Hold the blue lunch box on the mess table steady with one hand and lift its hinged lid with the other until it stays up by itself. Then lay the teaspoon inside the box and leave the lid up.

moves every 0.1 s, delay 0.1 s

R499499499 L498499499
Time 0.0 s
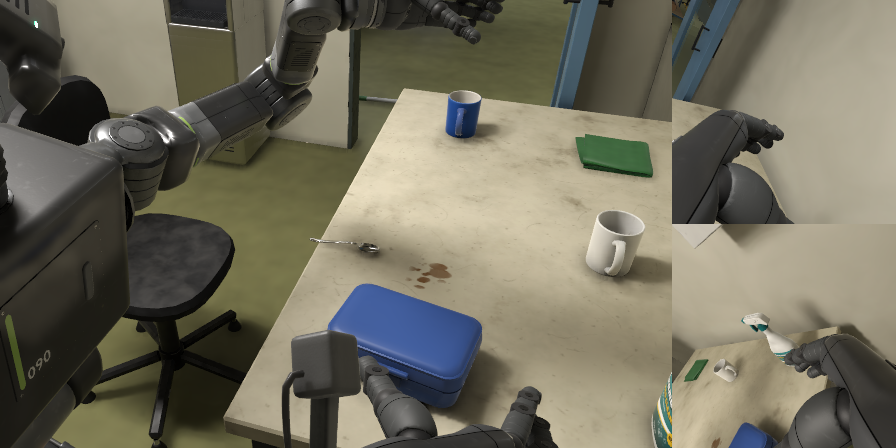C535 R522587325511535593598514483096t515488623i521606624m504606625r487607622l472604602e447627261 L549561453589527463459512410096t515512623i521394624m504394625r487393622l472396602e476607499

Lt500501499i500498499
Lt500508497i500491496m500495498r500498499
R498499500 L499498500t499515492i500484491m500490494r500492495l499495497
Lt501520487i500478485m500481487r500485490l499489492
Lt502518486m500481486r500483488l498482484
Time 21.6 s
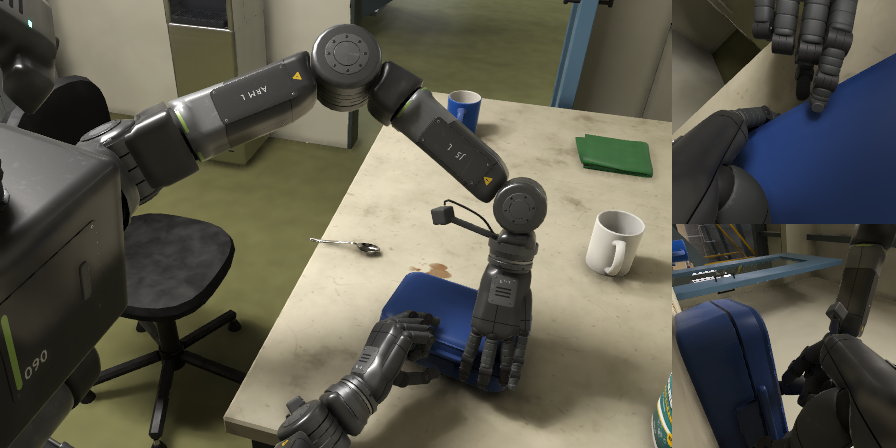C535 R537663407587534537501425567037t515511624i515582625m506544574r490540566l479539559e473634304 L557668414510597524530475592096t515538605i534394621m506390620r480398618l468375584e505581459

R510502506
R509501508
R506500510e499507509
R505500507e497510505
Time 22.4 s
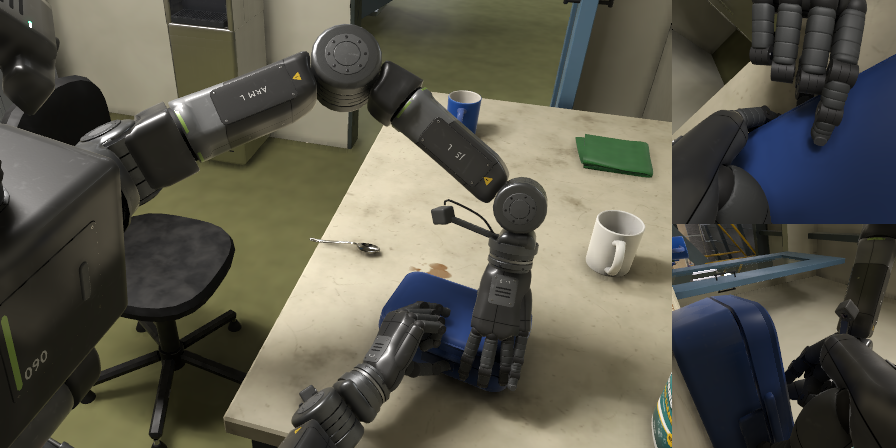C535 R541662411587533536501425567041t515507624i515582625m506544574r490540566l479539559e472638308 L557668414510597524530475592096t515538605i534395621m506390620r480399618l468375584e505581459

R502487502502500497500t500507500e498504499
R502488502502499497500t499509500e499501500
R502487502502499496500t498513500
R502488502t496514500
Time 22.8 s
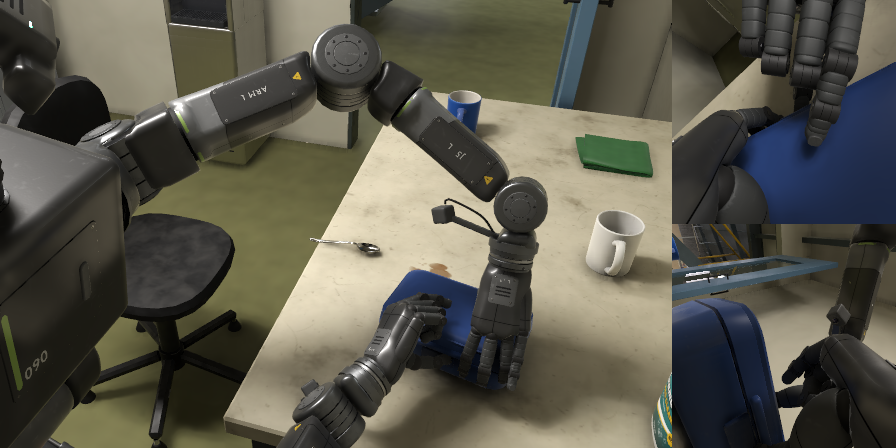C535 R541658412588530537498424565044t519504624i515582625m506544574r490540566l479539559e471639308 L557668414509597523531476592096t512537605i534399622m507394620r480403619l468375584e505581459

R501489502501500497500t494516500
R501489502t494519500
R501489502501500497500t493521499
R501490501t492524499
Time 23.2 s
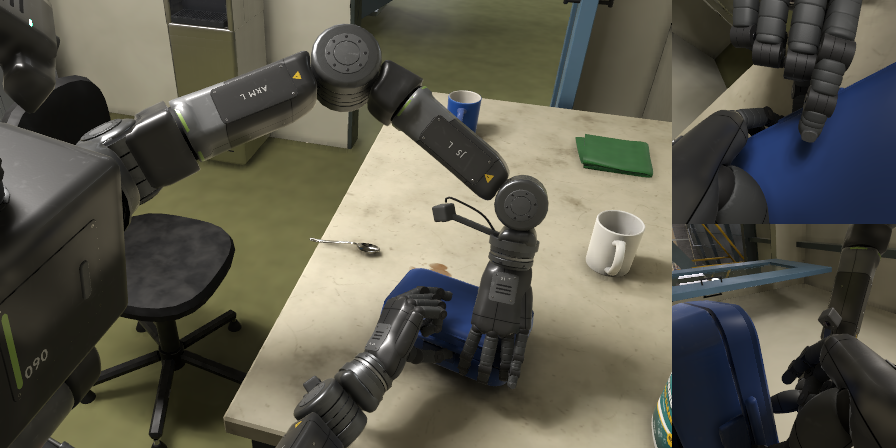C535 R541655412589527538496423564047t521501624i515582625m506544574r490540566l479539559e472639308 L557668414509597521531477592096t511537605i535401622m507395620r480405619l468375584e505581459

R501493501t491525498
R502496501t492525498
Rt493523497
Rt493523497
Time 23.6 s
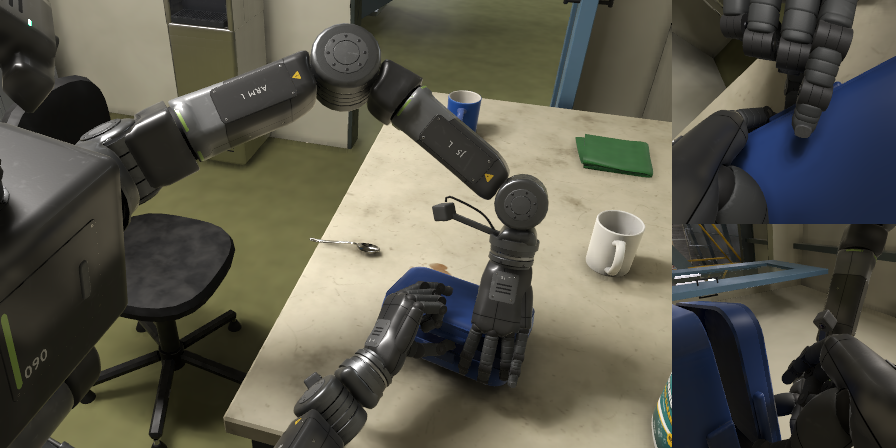C535 R541654413589525538495423564039t517508624i515582625m506544574r490540566l479539559e472639308 L558667414510597522531476592096t510537605i536399622m507394620r480404619l468375583e505581459

Rt493523497
hold
Lt497494505i498509502m499508501r501508501
R501498501t494522496 L496519501495501505500t499498502i499503501m500503501r500503500l501500500
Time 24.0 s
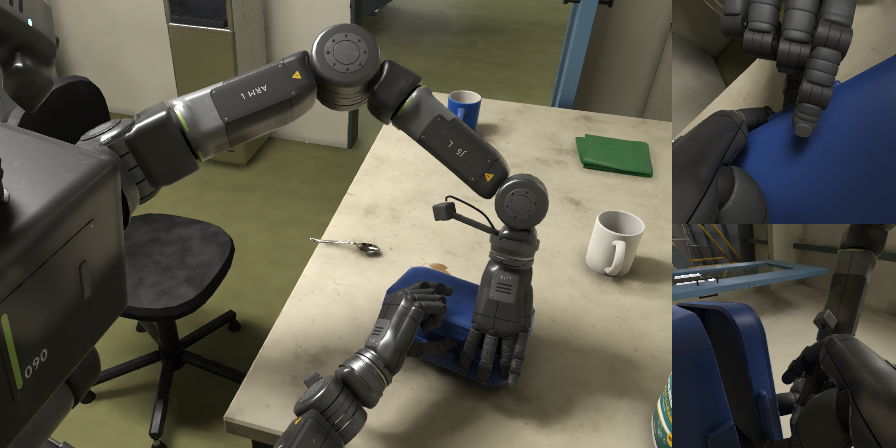C535 R541654413589525538495423564037t515511624i515582625m506544574r490540566l479539559e472639308 L558667414510597522531476592096t511537605i536398622m507393620r480403619l468375583e505581459

R501499500500500499500 L497517502t500500499i500499500m500499500r500499500l500500499
R501500500 L497514501494500505500t499500500m500499499r500499500
R501500499501500500500t496519497 L496512501494500505500t499500500i500499500m500499498r500499500
R500500499503501501500t497516497 L496510500493500505500i500499500m500499498r499499500
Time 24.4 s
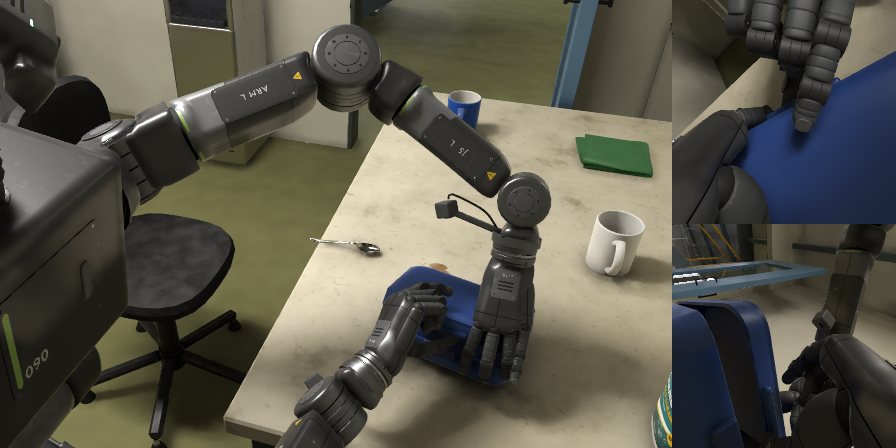C535 R542654412589525538495423563030t512518624i515582625m506544574r490540566l479539559e472639308 L558667415509598520532478592096t512538604i536395621m507390619r480401619l468376585e505581460

R500500498504501502500t498514498 L495508499t499500500i498496500m499494496r500496500e500517510
R500501498504501502500t498511498 L495505499492500504500t501499501i492492500m498485492r502487499l501499498e500515510
R500501497504501502500t499508499 L495501499492501505500t502499502i490487496m498484492r503485496e498512509
R500500497506501502500t500505499 L496493501491501505500t503499502i491487492m498487494r503485494
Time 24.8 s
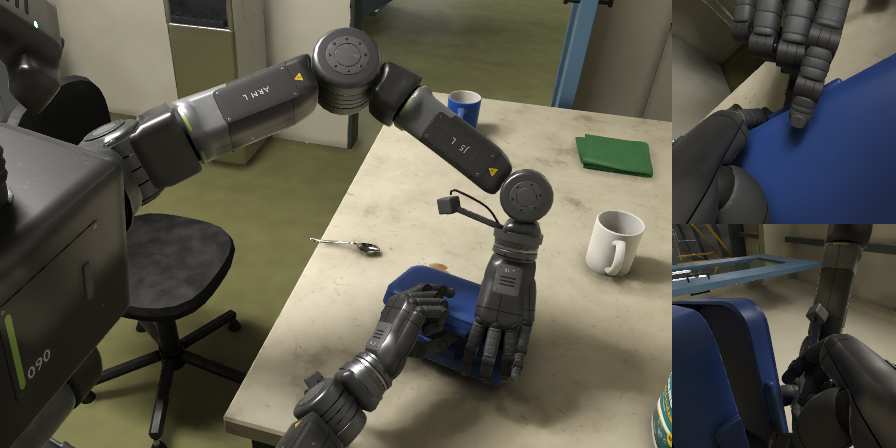C535 R542654412589525537497420559026t511522623i515582625m506544574r490540566l479539559e471641309 L558666415507598516532482593096t512537605i532388621m506380613r482392619l468377585e505583462

R499500498507501502500t501502500 L497485502491500505500t504498502i493486489m499493497r504482489l501499498
R499501498506502502500t502498501 L498478505490499504500t503498502i495488489r502487492
R499501498504502502500t502495501 L498470508491497503500t503499501m499498499r503491493l500498497
R499501498503501502500t502493501e496507502 L497465515491493502500t500500499r502495495
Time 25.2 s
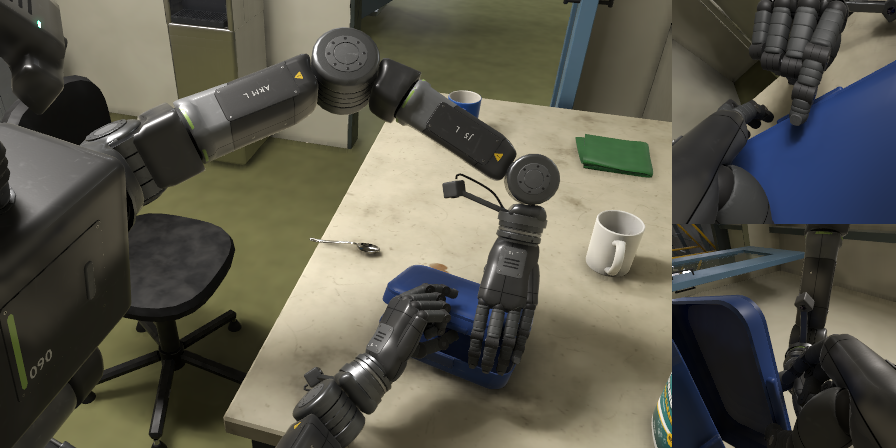C535 R542654411590524538500415553025t512523623i515582625m506544574r490540566l479539559e470643309 L558660416502600506533494594096t516536607i523372609m505371609r486373609l470378587e504584464

Rt502493501 L495462521490490503500i499499499
Rt502493501 L492462527489487503500t499501499
R499499499t502494500 L487465531489485503500r500499499
R499497500500500499500t501495500 L477472535489484502500
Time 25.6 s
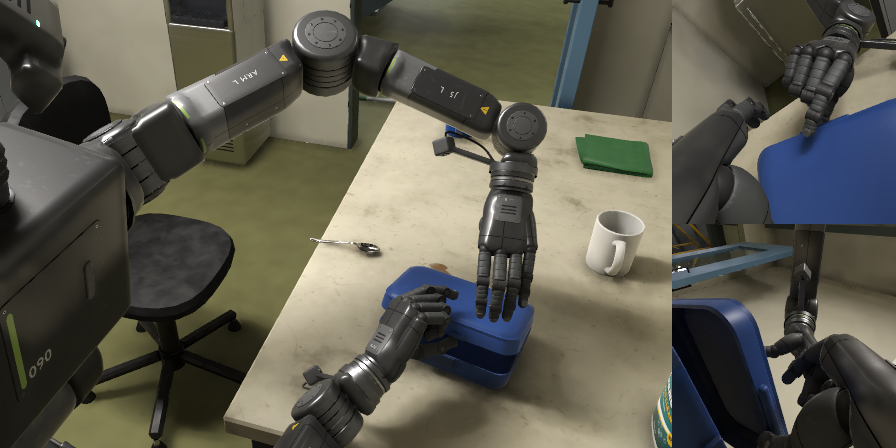C535 R542654411589524538502414551033t515514625i515582625m506544574r490540566l479539559e469644309 L556645424498600492519508598096t515536606i521370607m504370608r487370605l470378587e497581475

R499495501500500498500e498505502 L468480538489484501500
R499491502t500498500e497507503 L460488539489485501500
R499490502e497507502 L456491540489485501500
R500488501e498504503 L454492539489485501500
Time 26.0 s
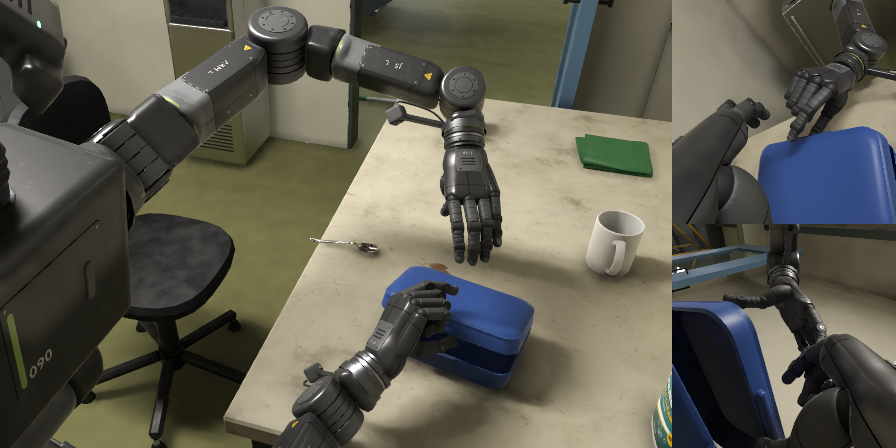C535 R542652412590523538500414551038t516510624i515582625m506544574r490540566l479539559e468646310 L544638439500597477498523597096t515537606i521370607m504370608r487369604l470378587e478585495

R500489501t500501500e498504503 L457494536490485501500
R501490502t499502500 L472497523494490501500e460556513
R501491502 L487499511
Rt499502500
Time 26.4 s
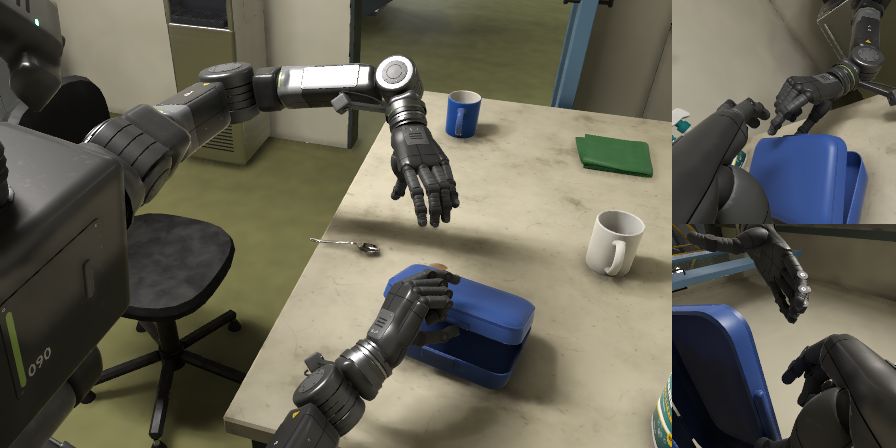C535 R543648413590523538500414551038t515510624i515582625m506544574r490540566l479539559e467647310 L530636450505594466482534592096t515537606i521370607m504370608r487369604l470378587e455611508

Rt500502500
L500499499500500500500
L499499500
hold
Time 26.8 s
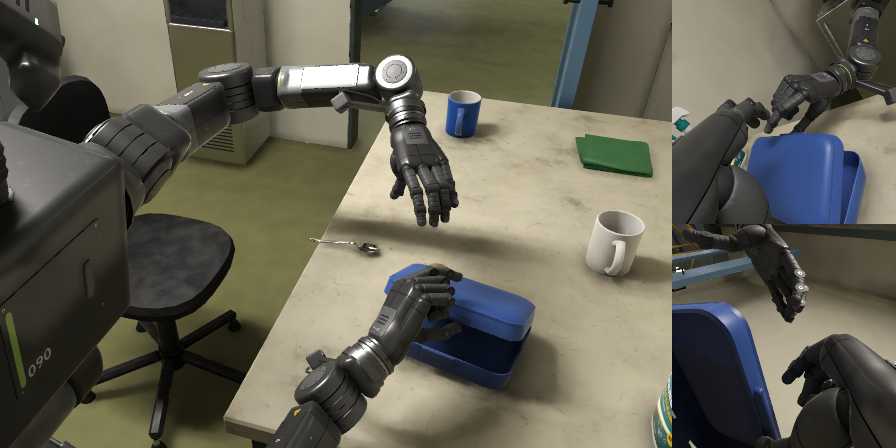C535 R543647413590523538500414551037t515511624i515582625m506544574r490540566l479539559e468646310 L531636450504594467482534592096t515537606i521370607m504370608r487369604l470378587e454611508

hold
R499498499
R497498499
Rt500502500
hold
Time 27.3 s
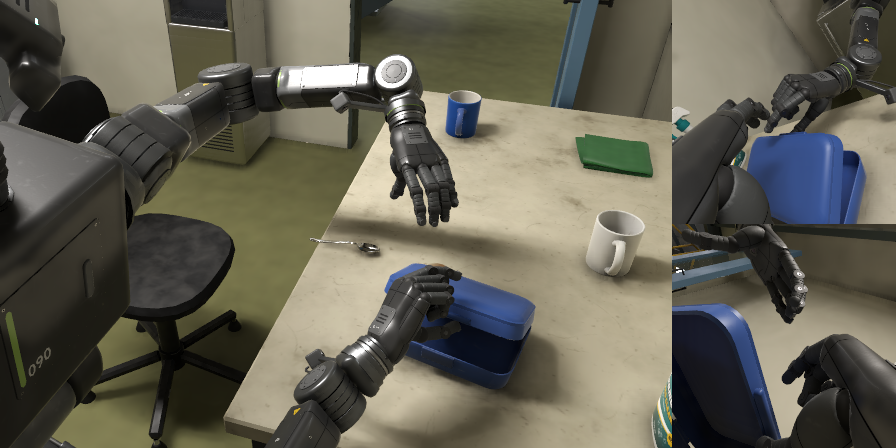C535 R543647413590523538500414551036t515511624i515582625m506544574r490540566l479539559e468646310 L530636451504594467482534592096t515537606i521370607m504370608r487369604l470378587e454612508

Rt500501500
R499498500
hold
Lt501499501
Lt523484509i501497498m500497500r500499500
Lt554453509i503492495m500490500r499496499l498498497
Lt565420493i504489493m500484498r497493498l495498498
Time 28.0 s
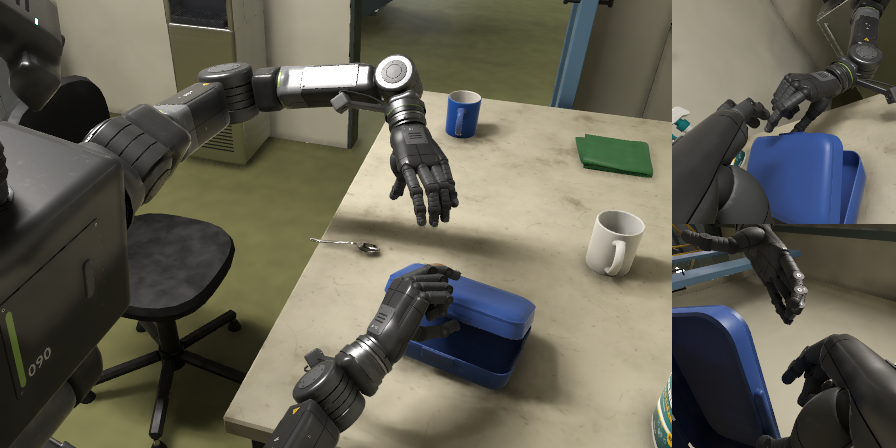C535 R543647413590523538500414551036t515512624i515582625m506544574r490540566l479539559e467646310 L530636451504594467482534592096t520534608i521370607m504369608r487369604l470378587e454611508

Lt543398470i504489492m501481494r496489495l492499498
Lt496402459m501490497r496493497l492500499
Lt475435471l494500499
Lt475470487i500501501m500500499r499498498l497500499
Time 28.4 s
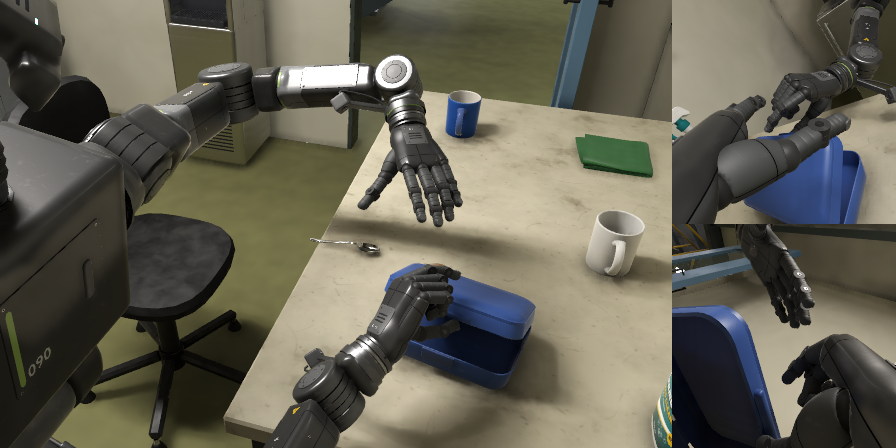C535 R543647413590523538500414551036t515512624i515582625m506544574r490540566l479539559e467646310 L530636450504594467482534592048t579416581i526356597m504348604r483358600l463379588e454611508

Lt489497502i496516515m499512510r500501502
Lt492516512i491546529m499553522r501530518l500512509
Rt501500500 Lt485531514i491576527m500595501r505581513l507550515
Lt473542506i496579513m502590466r507598474l514576490
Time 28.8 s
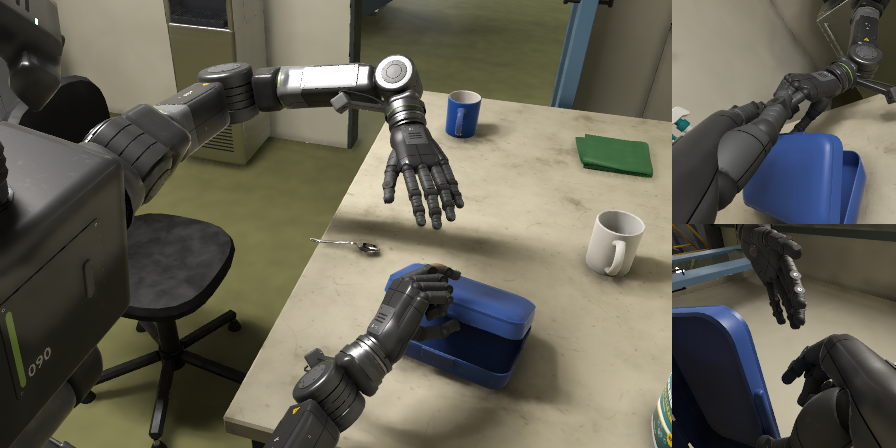C535 R543647413590523538500414551036t515512624i515582625m506544574r490540566l479539559e467646310 L530636450504594467482534592020t559404580i522372612m504365616r483363605l461382591e454611508

Lt468539495i500553500m503555450r506570452l515567462
Lt476528492i502526495r503526455l513531455
Li500507498l507505477
Lt494505496i500503499m500501496r500500493l501501493
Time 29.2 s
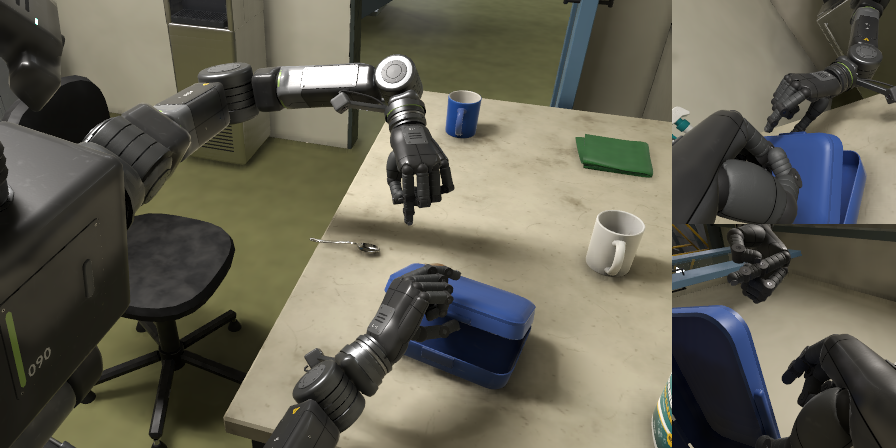C535 R543647413590523538500414551036t515512624i515582625m506544574r490540566l479539559e467646310 L530636451504594467482534592000t525452583i518451625m506456577r490460570l477461564e454611508

R499499499 L498499499499498500500t498503498l500500497
L496501499495493501500t499502499i500501500
L494504499491487502500
Rt499500500 L493506500489484502500
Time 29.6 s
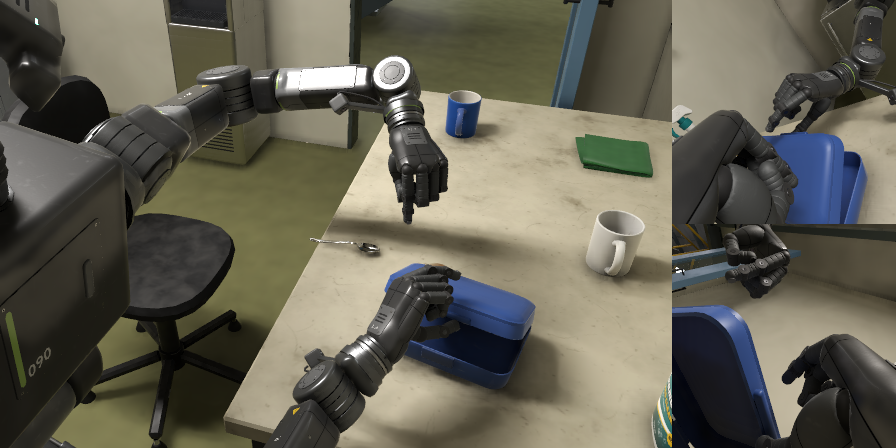C535 R543647413590523538500414551036t515512624i515582625m506544574r490540566l479539559e467646310 L530636450505593465478536591000t522455580i517452625m506457574r490460567l478461560e453614508

L493506499489484503500
L493506499490484503500
L493506498490483503500
L493507499489483502500
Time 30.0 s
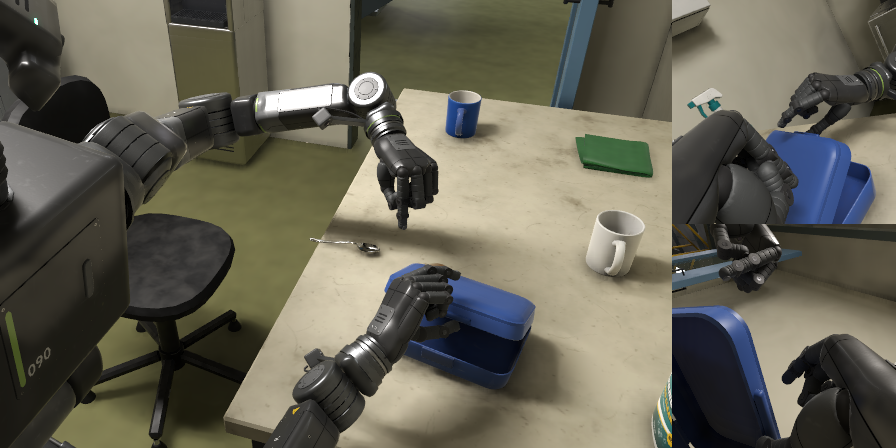C535 R543647413590523538500414551036t515511624i515582625m506544574r490540566l479539559e467646310 L528639450511587452456548576000t521456580i517452625m506457574r490460566l478461559e440629507

L493506499489483502500e470521494
L493506498489484503500
L493506498490484503500
L493506498489483502500
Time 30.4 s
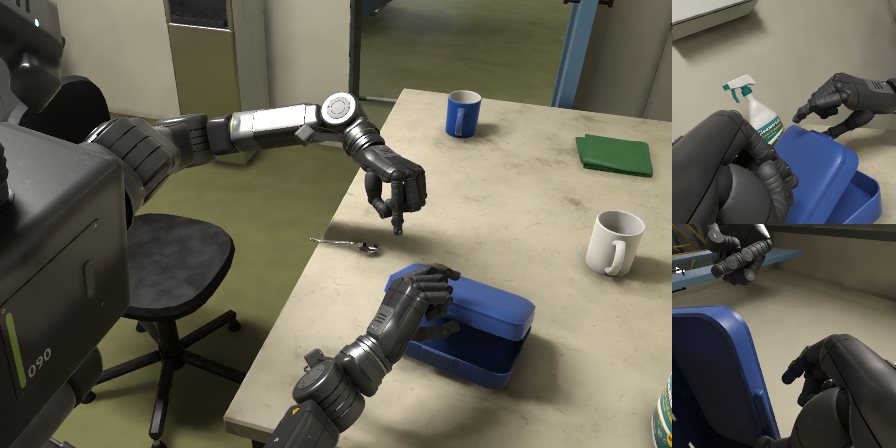C535 R542647413590523538500414551036t515511624i515582625m506544574r490540566l479539559e468647310 L526642449520580443439555556000t521456580i517452625m506457574r490460566l478461559e429636505

L493507498489483502500
Rt500501500 L493507498489483503500
L493507498490484503500
L493507498490484503500
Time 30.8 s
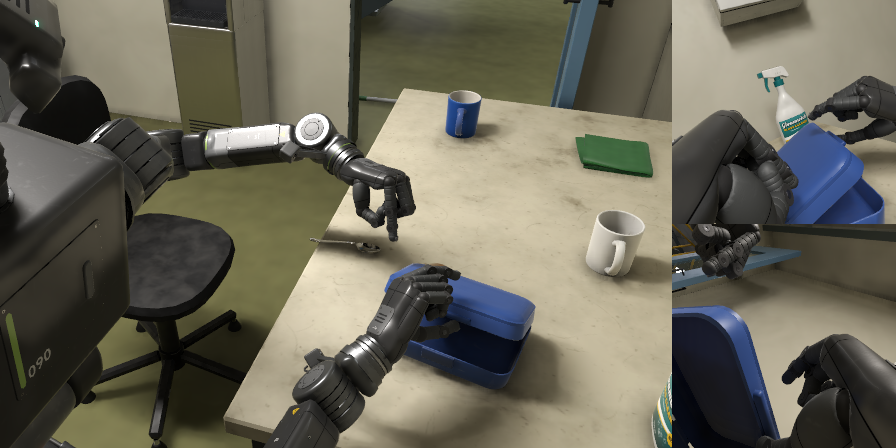C535 R542647413590523538500414551036t515511624i515582625m506544574r490540566l479539559e468647310 L524645449531572438426559532000t521456580i517452625m506457574r490460566l478461559e417641501

L493507498489483503500
L493506498489483503500
L493506497490483502500
L494506497490484502500e482471508
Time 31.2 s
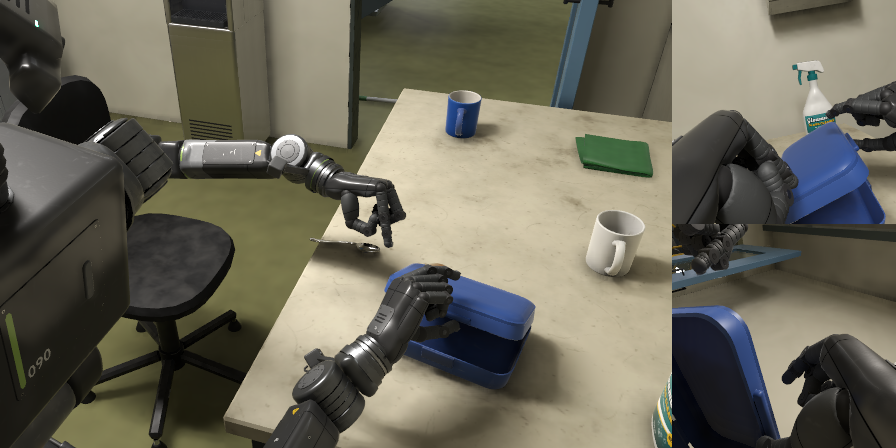C535 R542647413590523538500414551036t515512624i515582625m506544574r490540566l479539559e468647310 L522647448542564436419559506000t521456580i517452625m506457574r490460566l478461559e407639499

L494506497489484502500
Rt501501500 L493505496489484502500e507437524
L493505496489483502500e507459515
L494507497490483503500e504483505
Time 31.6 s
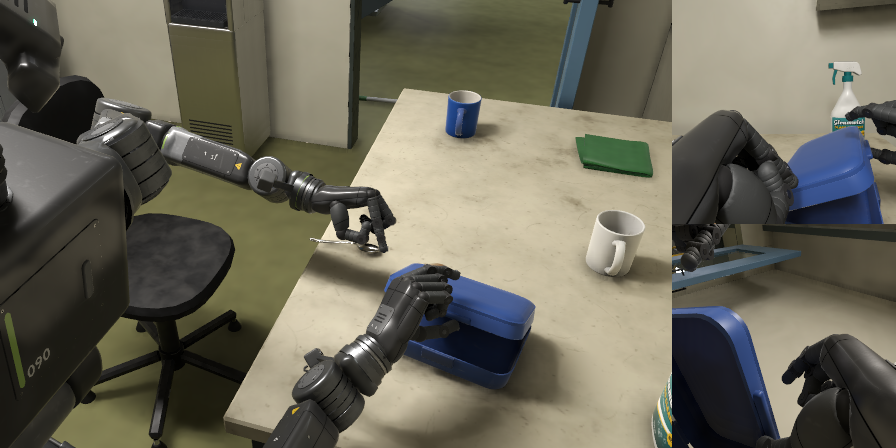C535 R542647413590523538500414551036t515512624i515582625m506544574r490540566l479539559e467647310 L520649447553557437419556483000t521456580i517452625m506457574r490460566l478461559e405623505

L495508498490482503500e500505499
L494507497490483503500e497513496
L494506497489483503500e494521493
L494506496490484502500e494527490
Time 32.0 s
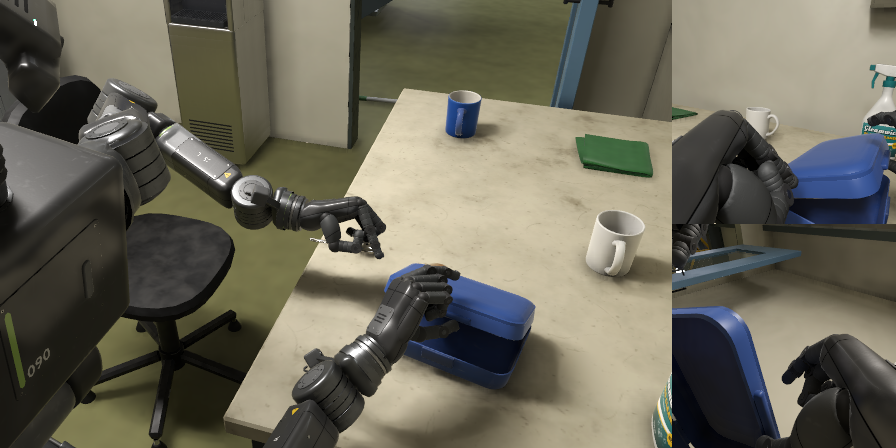C535 R542647413590523538500414551036t515512624i515582625m506544574r490540566l479539559e467647310 L518652447564551443424549458000t521456580i517452625m506457574r490460566l478461559e406621506

Rt500501500 L495509492491486502500e497532488
L497513485493490502500e499539484
L499517477496493501500e504543482
L502520472498497501500e510541483
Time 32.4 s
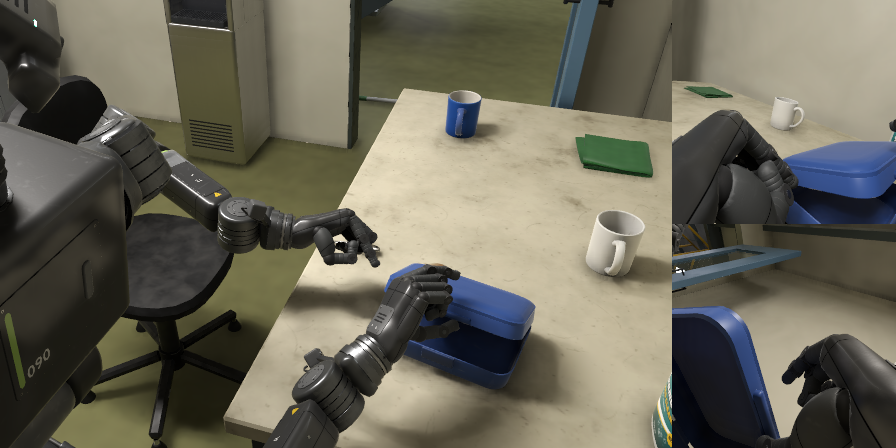C535 R542647413590523538500414551036t515512624i515582625m506544574r490540566l479539559e468647310 L517657443573547451433539437000t521456580i517452625m506457574r490460566l478461559e405638499

L505520471e514535485
L508518475e515528488
L508513481e514521490
L507511488e510514493
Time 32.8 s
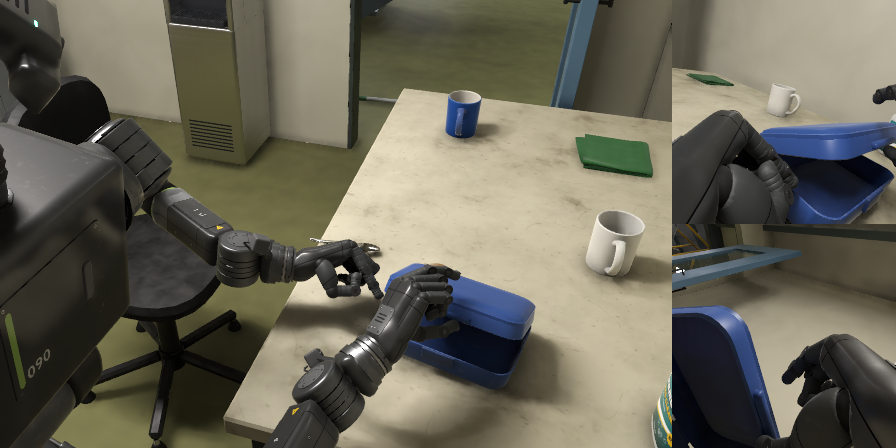C535 R542647413590523538500414551036t515512624i515582625m506544574r490540566l479539559e468647310 L519664433574546451434538435000t521456580i517452625m506457574r490460566l478461559e411650493

L506509493e506510494
Rt499500500 L504509496e502507495
L501509498e500505496
L500508499e499502498
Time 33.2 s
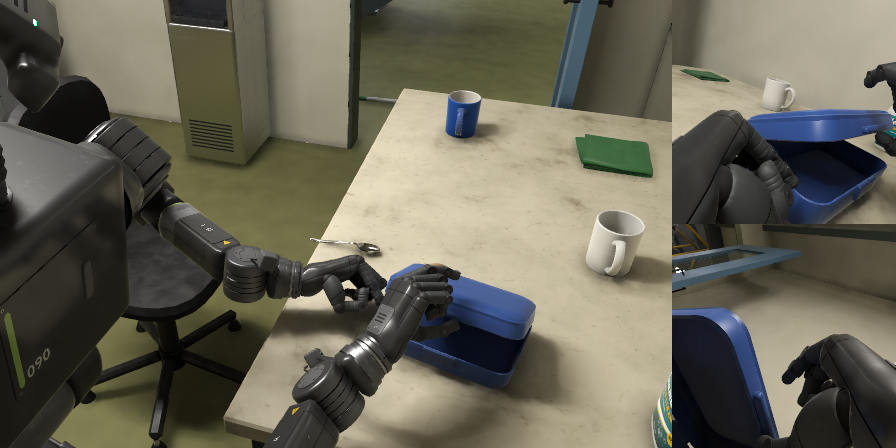C535 R542647413590523538500414551036t515512624i515582625m506544574r490540566l479539559e467647310 L521667430574546451434538435000t521456580i517452625m506457574r490460566l478461559e412653491

Le500501499
hold
Rt501500500
Li499502499
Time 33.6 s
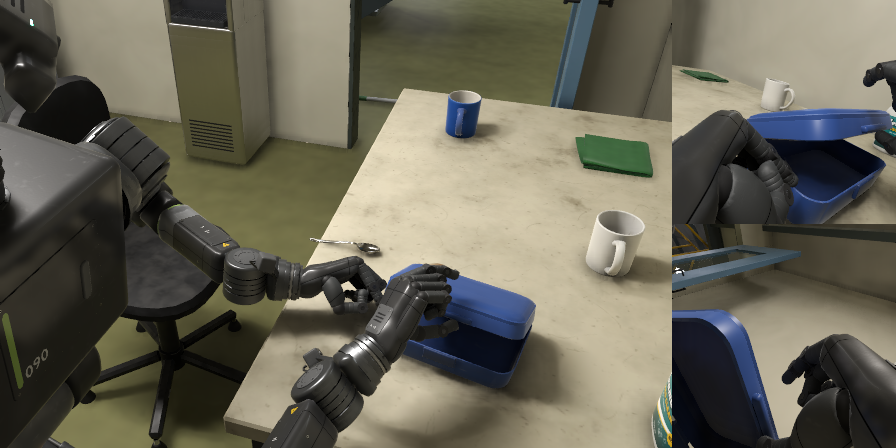C535 R542647413590523538500414551036t515512624i515582625m506544574r490540566l479539559e468647311 L521667430575545451434539436000t521456580i518451625m506457574r490460566l478461559e412653491

R501495501502499501500
R502490504504498503500
R504483508505497504500t500501500 Li500501500
R505480509506496506500 Li499500500
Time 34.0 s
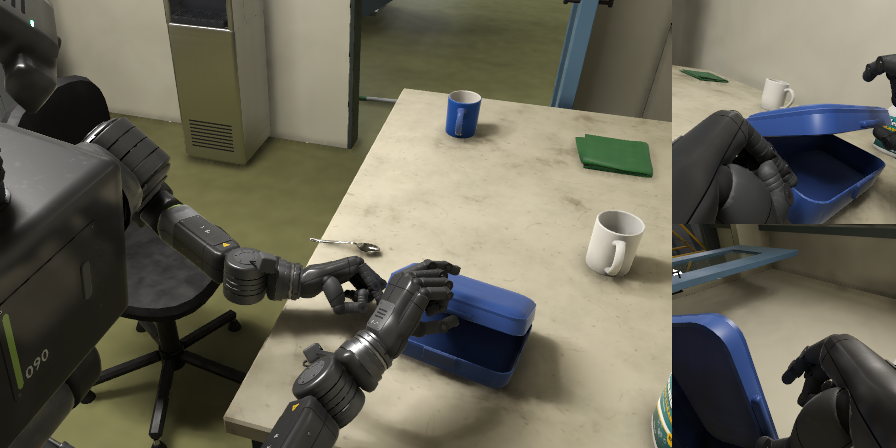C535 R542643415588524541502412547037t515511624i515582625m506544574r490540566l479539559e468646312 L521667430575545451434539436000t521456580i517451625m506457574r490460566l478461559e412653491

R507477511507495507500 Li500501500
R508477512508494508500 Li500503499
R509478514508494508500e508488513
R510480515508495508500e510483514 Li500504499
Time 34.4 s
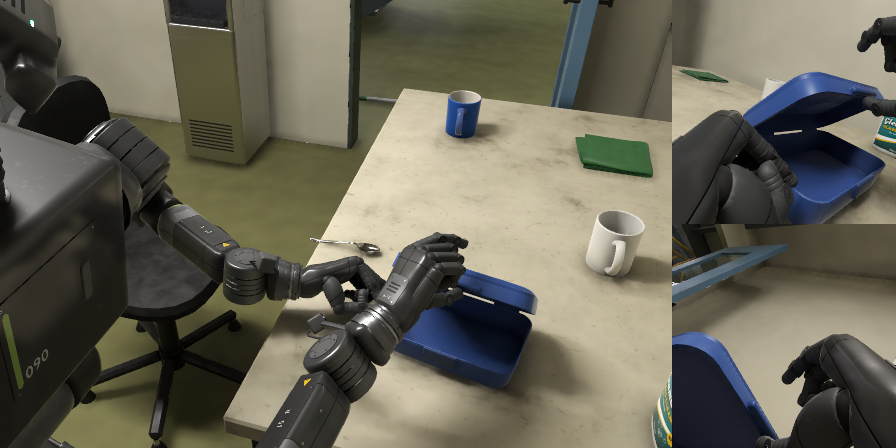C535 R545635420582528549507408539036t515511624i515582625m506544574r490540566l479539559e471643315 L521667430575545451434539436000t521456580i517451625m506457574r490460566l478461559e412653491

R511481517508495509500e512478516
R511483518507495509500e510480517
R511486519506495509500e507486520
R512487520506495509500e506486522
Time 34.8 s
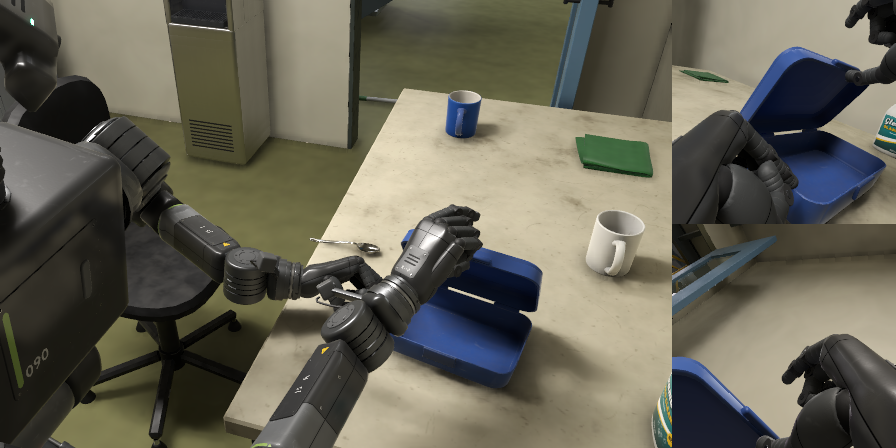C535 R548629427576531557515406532036t515512624i515582625m506544574r490540566l479539559e474637320 L521667430575545451434539435000t521456580i517453624m506457574r490460566l478461559e412653491

R512490520506496509500e507483523
R512491520506496509500e505483523
R511495519505496508500e502488524 Li500501500
R511496517504496508500
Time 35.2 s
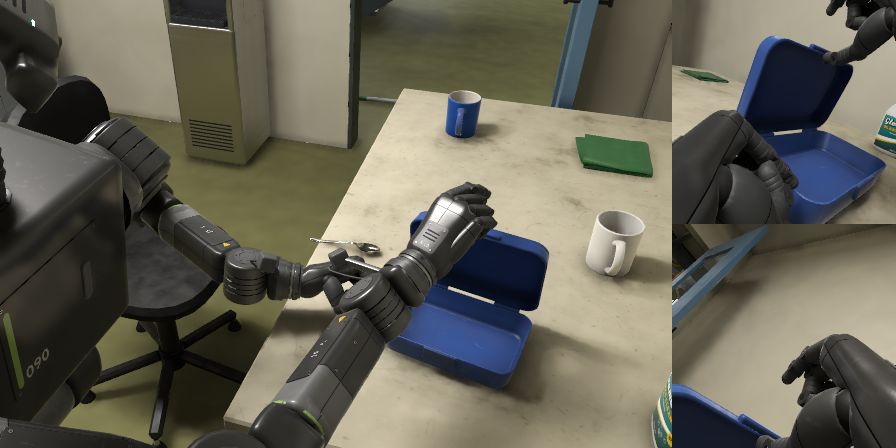C535 R553626436568535565525406525036t515512624i515582625m506544574r490540566l479539559e477630331 L521667430575545451434539435000t521456580i517453624m506457574r490460566l478461559e412653491

R510498515503498506500e500490522
R508499512e501486519 Li500502499
R506499508e502488513
Re501493506 Li500503499
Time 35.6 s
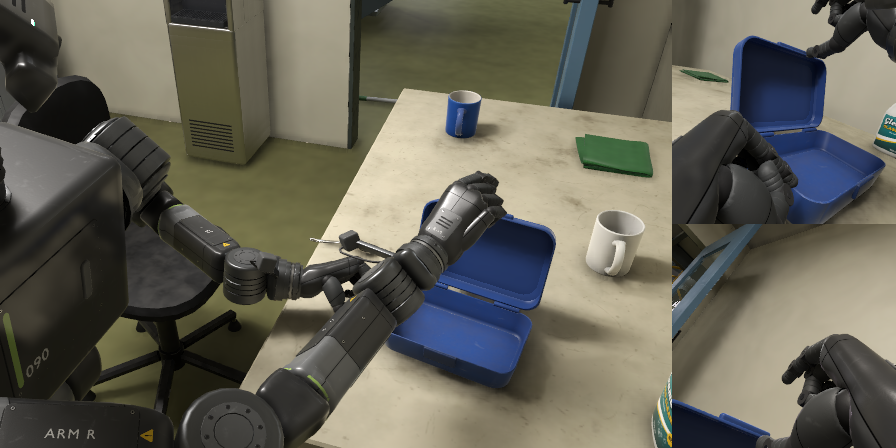C535 R556625442564537567530407523036t515512624i515582625m506544574r490540566l479539559e477625338 L521667430575545451434539436000t521456580i517451625m506457574r490460566l478461559e412653491

Li499501500
hold
Li500503499
hold
R500500499 Li500504499
R495499489500501499500 L499503500
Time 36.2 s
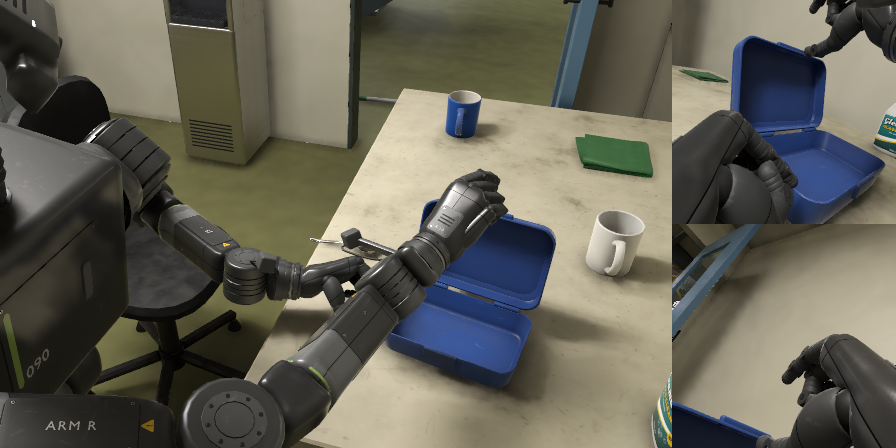C535 R556625442565537567530407523036t515512624i515582625m506544574r490540566l479539559e477625338 L521667430575545451434539436000t521456580i517452625m506457574r490460566l478461559e412654491

R487498474499502499500 L496497502501499502500
R480498461499504499500e503505451 L493493508
R475498457498505500500e502499448 L490492517
R471499456497508500500e500494450 L491494530i500501500e478471512
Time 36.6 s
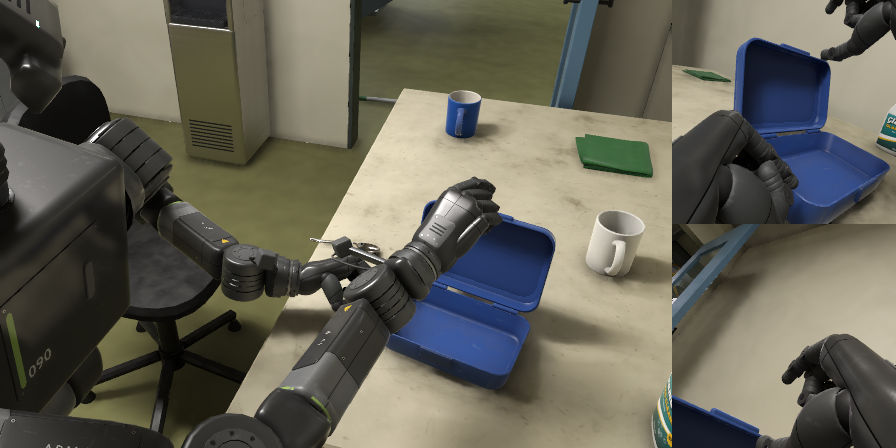C535 R551625432567537564530407523036t515512624i515582625m506544574r490540566l479539559e478626322 L519666432574547452434538435000t521456580i518454624m506457574r490460566l478461559e409649493

R469501454496510501500 L493498541i500498501
R476501464496508501500 L497499535
R487501481 L498500518
L500499504500499499500
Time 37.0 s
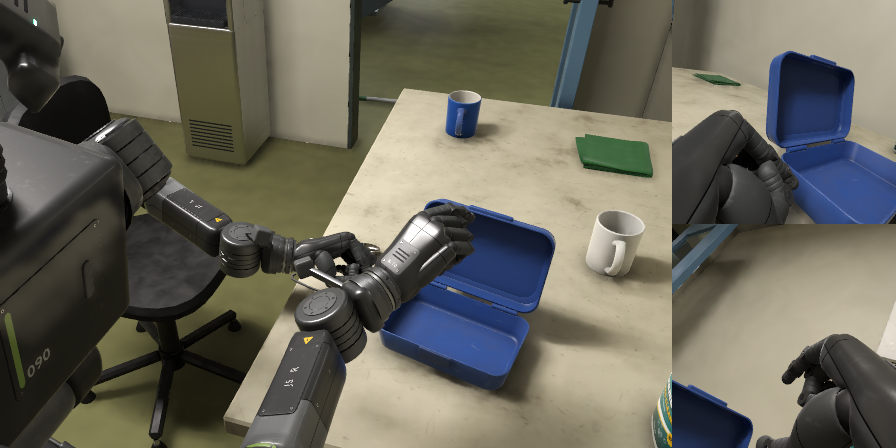C535 R541625416573541555533409524036t515512624i515582625m506544574r490540566l479539559e477625308 L517665446574547452434538436000t521456580i518453624m506457574r490460566l478461559e401641496

hold
hold
hold
hold
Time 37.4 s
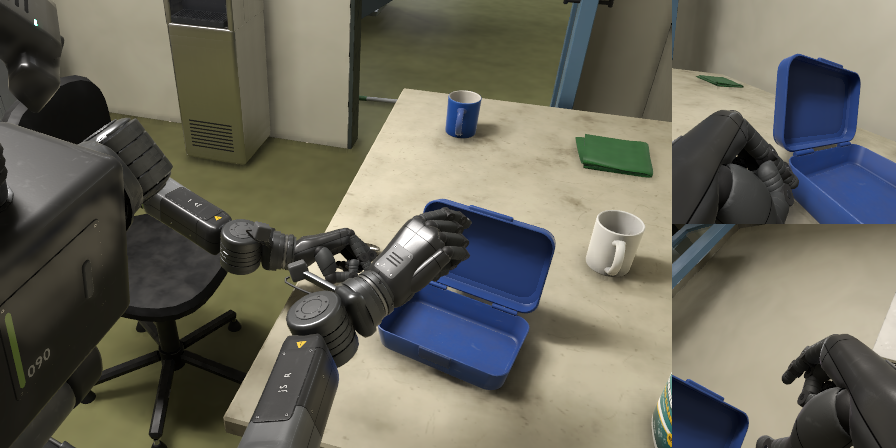C535 R541625416573541554533409524036t515512624i515582625m506544574r490540566l479539559e477625308 L517665446575546452435538435000t521456580i518453624m506457574r490460566l478461559e401641495

R500499499 L500500498
R501499499
hold
hold
hold
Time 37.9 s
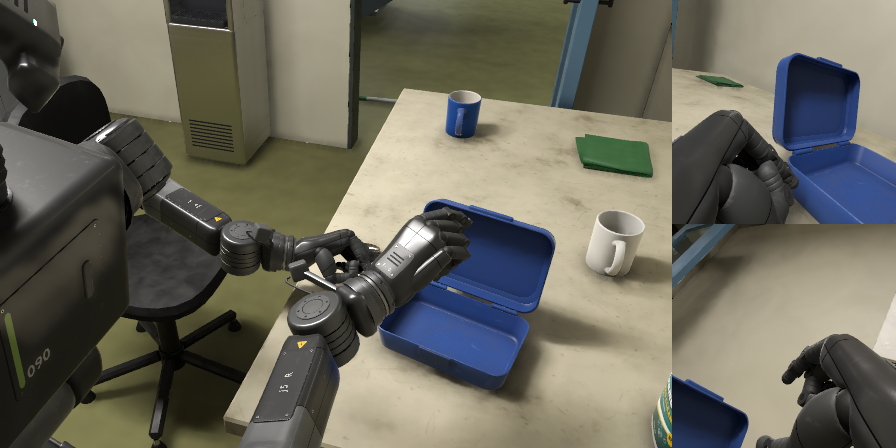C535 R541625416573541554533409524036t515512624i515582625m506544574r490540566l479539559e477625308 L517665446575546452435538435000t521456580i518453624m506457574r490460566l478461559e401642495

Lt500500501i500498501
Lt499500510i498488503
Lt497512533i497468504
Lt495538543i497457502l501500500
Lt495551532i499458498
Lt497544513i500466495
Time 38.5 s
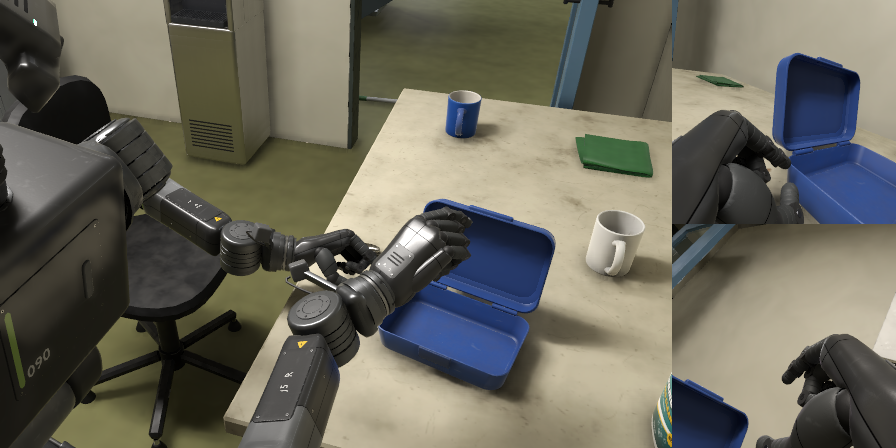C535 R541625416573541554533409524036t515512624i515582625m506544574r490540566l479539559e477625308 L517665446575546452435538435022t517476620i515421629m506457574r490460566l478461559e401642495

Lt499525499
Lt500510498i500489497
hold
hold
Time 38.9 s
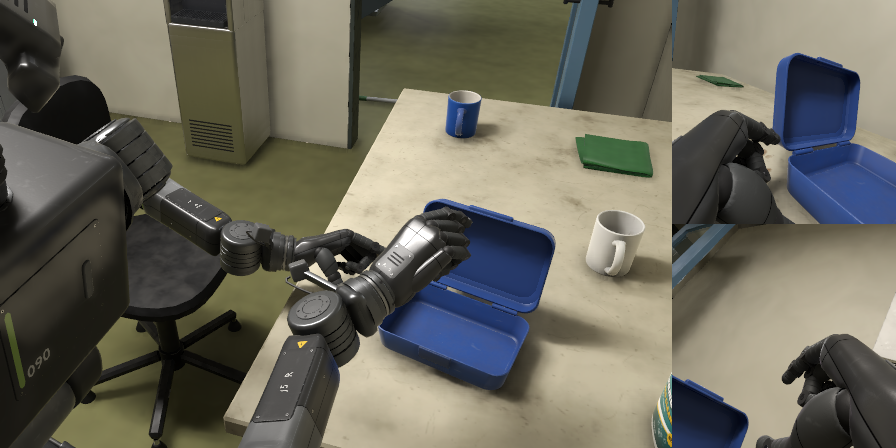C535 R541625416573541554533409524036t515512624i515582625m506544574r490540566l479539559e477625308 L517665446575546452435538435070t515511623i515395624m506457574r490460566l478461559e401642495

R487499480498505500500 L502500508499495504500t500494501i500504501
R474500461496510501500 L504502516499489509500t500489501i500510501
R465501448495513501500e490497462 L505503521499486512500t500486501i500511501
R465502448495514501500e490496465 L505503521500485512500t500489498i500512497
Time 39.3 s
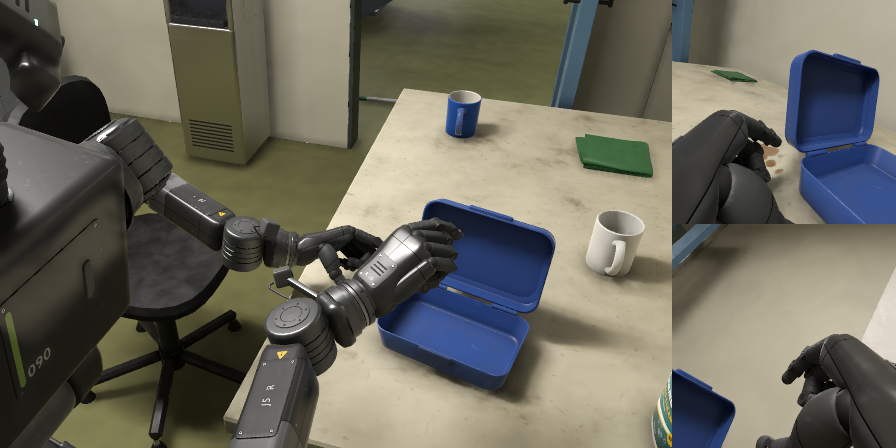C535 R533625405578543545536410524036t515512624i515582625m506544574r490540566l479539559e474625298 L519667451575553460439532427056t516501625i515404625m506457574r490460566l478461559e405639498

R466501449494514501500e489497468 L506503522500485512500t500490492i500513489
R466501450494514501500e488499470 L506503522499485512500t500487483i501514483
R466502450494513502500e486499471 L506503521499486512500i501511486
R466502449494513502500e486500473 L505502521500486513500t500491489i501510492
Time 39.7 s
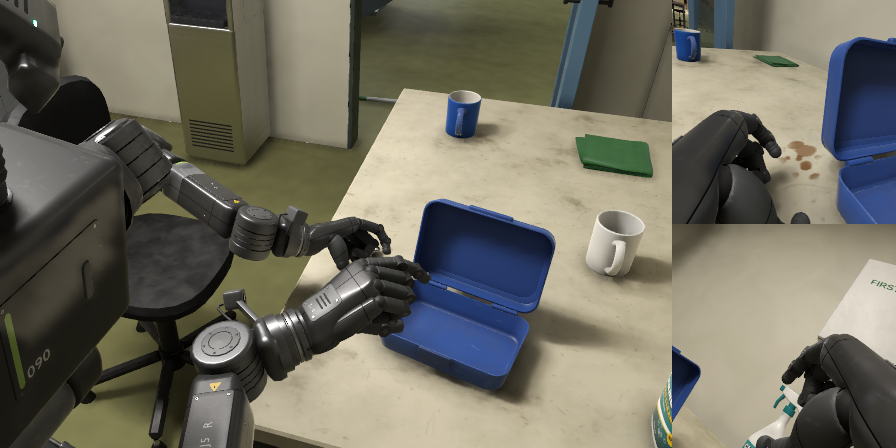C535 R520626385584547527542412523036t515512624i515582625m506544574r490540566l479539559e470624286 L521669461572564474450522416031t516486611i516422610m506457574r490460566l478461559e414637502

R466502448494514502500e485501474 L501502521501488514500t500492497i500505499
R469502452494513501500e486502478 L495502521502490515500t500494498i500504498m500500499r500500499l501499499
R479501468496509500500e490501486 L490501521503493516500t500498499i500502500m500499500l501500500
L486500520504495517500t501498499i501503500
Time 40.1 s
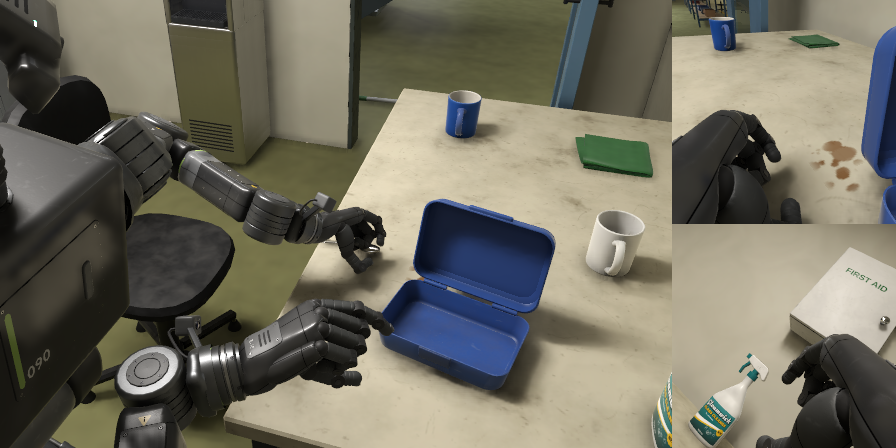C535 R509627367586550510547414522036t515512624i515582625m506544574r490540566l479539559e464624277 L519670469561578485459515410021t516479606i517428607m506457574r490460566l479461559e420633505

L485500520504496517500i500502501m500500501l500500501
L485501520504496518500t500498500
L485501521504495518500t500497500i500504499m500501500
L485500520504495518500t501490498i502511496m500500497r500499498l500500498e503500501
